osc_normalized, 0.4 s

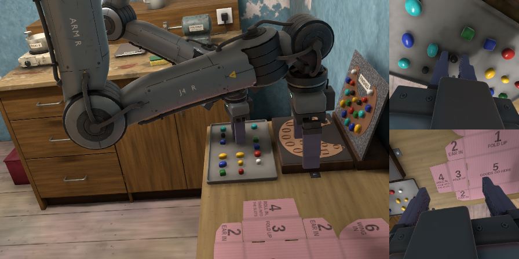R 358 -173 201, 0 0 -100, 0 -100 0, 94. L 228 183 23, 0 0 -100, 25 -97 0, 22. Base. Camera 247 -813 609, -13 87 -48, 99 7 -13

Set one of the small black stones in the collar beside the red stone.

[0.000, 0.000, 0.000, 0.000, 0.000, 0.000, -1.00, -0.002, 0.000, -0.017, 0.000, 0.000, 0.000, 0.53, 0.000, 0.000, 0.000]
